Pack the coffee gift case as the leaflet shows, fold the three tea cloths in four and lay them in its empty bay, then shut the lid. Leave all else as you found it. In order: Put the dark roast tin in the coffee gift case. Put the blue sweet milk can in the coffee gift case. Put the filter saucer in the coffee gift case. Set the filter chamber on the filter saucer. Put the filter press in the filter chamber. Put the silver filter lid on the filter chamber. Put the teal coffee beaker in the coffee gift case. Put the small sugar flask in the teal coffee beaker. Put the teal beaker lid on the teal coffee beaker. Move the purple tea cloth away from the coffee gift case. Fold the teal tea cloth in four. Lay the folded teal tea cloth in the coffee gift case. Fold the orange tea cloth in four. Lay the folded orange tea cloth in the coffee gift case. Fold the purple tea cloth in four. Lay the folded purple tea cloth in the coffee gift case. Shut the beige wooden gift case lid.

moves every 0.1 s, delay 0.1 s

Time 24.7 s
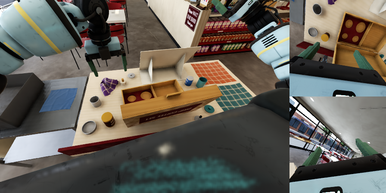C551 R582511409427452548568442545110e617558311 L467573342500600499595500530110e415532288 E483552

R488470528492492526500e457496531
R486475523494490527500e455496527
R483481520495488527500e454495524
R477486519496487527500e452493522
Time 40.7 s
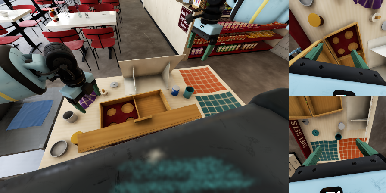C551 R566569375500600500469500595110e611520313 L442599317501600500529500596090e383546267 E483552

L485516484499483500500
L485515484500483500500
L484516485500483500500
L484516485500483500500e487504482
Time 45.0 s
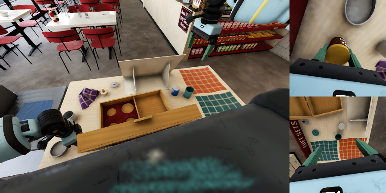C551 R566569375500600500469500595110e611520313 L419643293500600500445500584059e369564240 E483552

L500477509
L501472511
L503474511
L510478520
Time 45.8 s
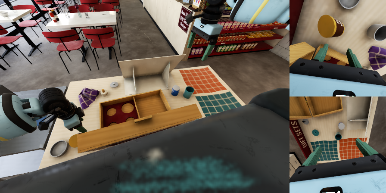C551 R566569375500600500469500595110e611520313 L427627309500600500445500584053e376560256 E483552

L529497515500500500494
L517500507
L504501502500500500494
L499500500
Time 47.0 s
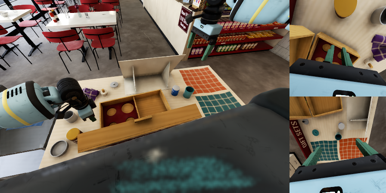C551 R566569375500600500469500595110e611520313 L436626315500600500445500584018e381560262 E483552

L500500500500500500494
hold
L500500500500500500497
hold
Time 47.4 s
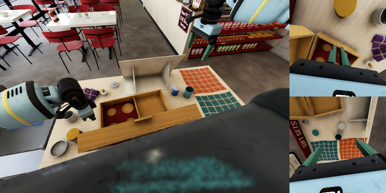C551 R566569375500600500469500595110e611520313 L436626315500600500445500584007e381560262 E483552

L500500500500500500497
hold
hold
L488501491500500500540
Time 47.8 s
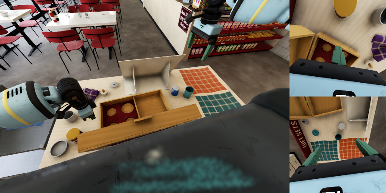C551 R566569375500600500469500595110e611520313 L436626315500600500445500584000e381560262 E483552

L477502482500500500540
L472502478500500500540
L473501479500500500540
L473501479500500500540
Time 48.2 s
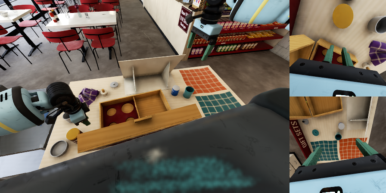C551 R566569375500600500469500595110e611520313 L426626308500600500445500584040e373559252 E483552

L473502479500500500540
L473502480500500500528
L475502481
L485501488
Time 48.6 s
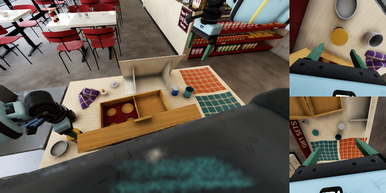C551 R566569375500600500469500595110e611520313 L415627299500600501445499584090e366557238 E483552

L495500496
hold
hold
L499512500
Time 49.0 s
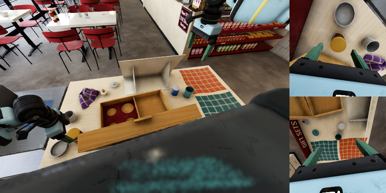C551 R566570375500600500469500595110e611520313 L412627297500600501445500584090e366557237 E483552

L498524500
L499529500
L499527501e503508504
L498527500
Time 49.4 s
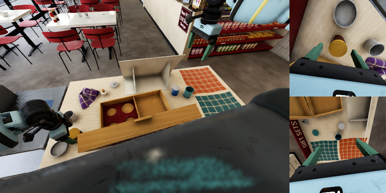C551 R566569375500600500469500595110e611520313 L412637297500600500445500584090e367561238 E483552

L498525500
L499516500
L500505500500500500500
L500500500
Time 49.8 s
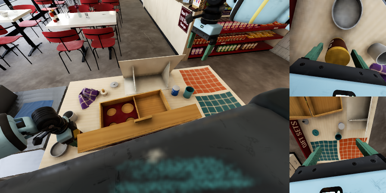C551 R566569375500600500469500595110e611520313 L411645297500600500445500584090e368564238 E483552

L500500500500500500460
L500500500500500500460
L500500500500500500460
L500500500500500500460
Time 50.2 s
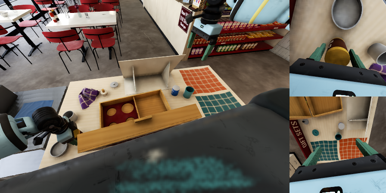C551 R566569375500600500469500595110e611520313 L411645297500600500445500584060e368564239 E483552

L500500500500500500460
L500500500500500500490
L500500500500500500490
L500500500500500500490
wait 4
L500495500
L500490500
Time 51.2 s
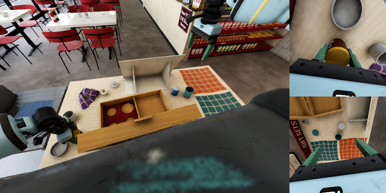C551 R566569375500600500469500595110e611520313 L411645297500600500445500584059e368564238 E483552

L500487500
L500487500
L500488500
L500489500
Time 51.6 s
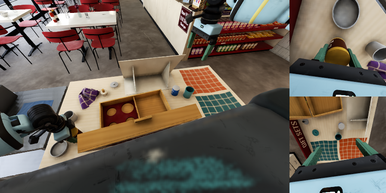C551 R566569375500600500469500595110e611520313 L411639297500600500445500584059e367562238 E483552

L500493500
hold
hold
hold
Le500491504
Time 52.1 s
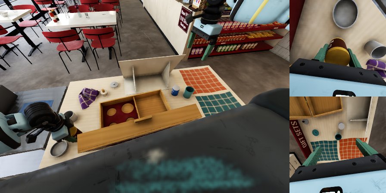C551 R566569375500600500469500595110e611520313 L411638297500600500445500584059e367561237 E483552

Le499484507
Le500482508
Le501482508
Le501481509
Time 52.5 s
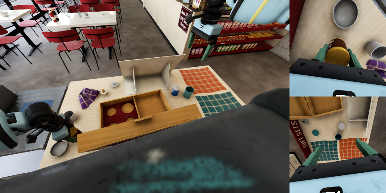C551 R566569375500600500469500595110e611520313 L411638297500600500445500584059e367554241 E483552

Le502482509
Le502482509
Le503480510
L500500499e503485509
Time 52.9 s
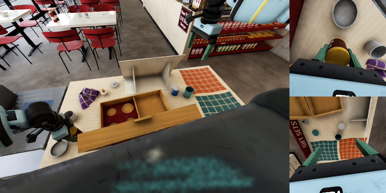C551 R566569375500600500469500595110e611521313 L411638297500600500445500584059e368545245 E483552

Le502491504
hold
hold
hold
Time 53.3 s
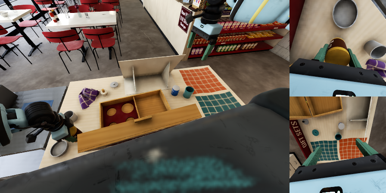C551 R566569375500600500469500595110e611520313 L411638297500600500445500583059e368543246 E483552

hold
L505491506
L510483512
L513480515
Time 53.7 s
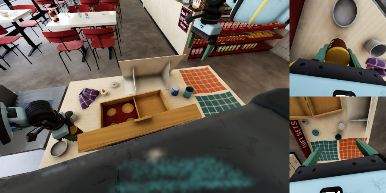C551 R566569375500600500469500595110e611520313 L414633300500600500445500584059e369542248 E483552

L513483515
L516488515
L521494517
L523497517
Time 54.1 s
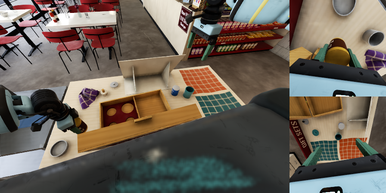C551 R566569375500600500469500595110e611520313 L420629306500600500445500584059e373540255 E483552

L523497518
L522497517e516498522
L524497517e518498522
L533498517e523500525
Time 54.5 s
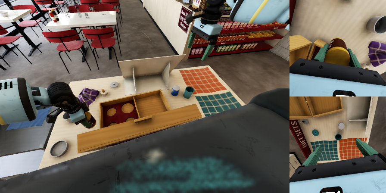C551 R566569375500600500469500595110e611520313 L430628313500600500445500584059e381540265 E483552

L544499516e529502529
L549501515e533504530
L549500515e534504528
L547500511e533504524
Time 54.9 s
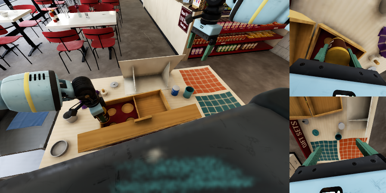C551 R566570375500600500469500595110e611520313 L450628321500600500445500584059e395541278 E483552

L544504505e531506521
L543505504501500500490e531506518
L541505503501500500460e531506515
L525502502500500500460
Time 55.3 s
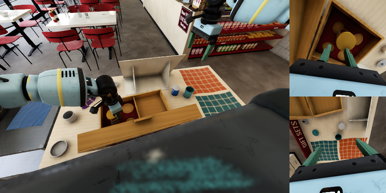C551 R566569375500600500469500595110e611520313 L469629323499600500445499584028e409544286 E483552

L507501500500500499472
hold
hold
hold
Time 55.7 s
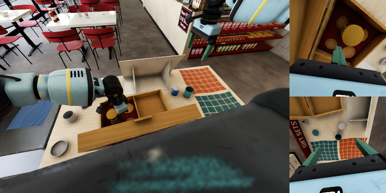C551 R566570375500600500469500595110e611521313 L471630323500600500445500584000e410545287 E483552

hold
L497497500500500500540
L493493501500500500540
L491491501500500500540
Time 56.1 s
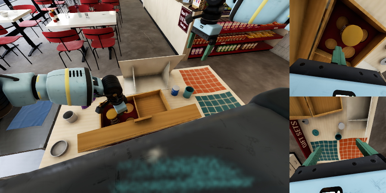C551 R566570375500600500469500595110e611520313 L470628323500600500445500584011e409544286 E483552

L491493501500500500540
L488496500500500500540
L484499500500500500540
L482501500500500500527
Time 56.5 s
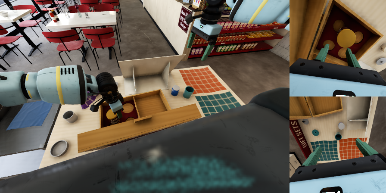C551 R566570375500600500469500595110e611521313 L463627323500600500445500583076e404542284 E483552

L481502500
L482501500
L483501500
L490501500
